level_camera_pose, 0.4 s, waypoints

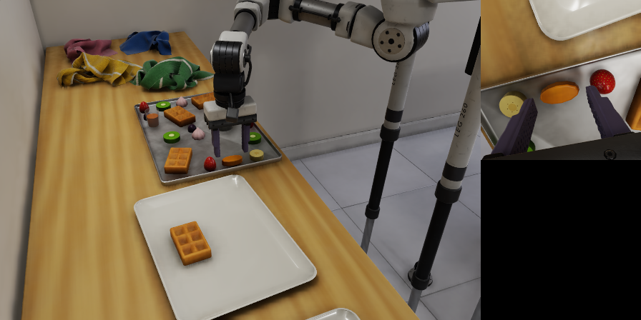R -31 535 865, -1 100 0, -95 0 -31, 58. Base. Camera 583, -1 55 84, 100 2 0
R492634466499600500405500469058 B500500500

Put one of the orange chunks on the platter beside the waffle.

R493641467499600500405500469058
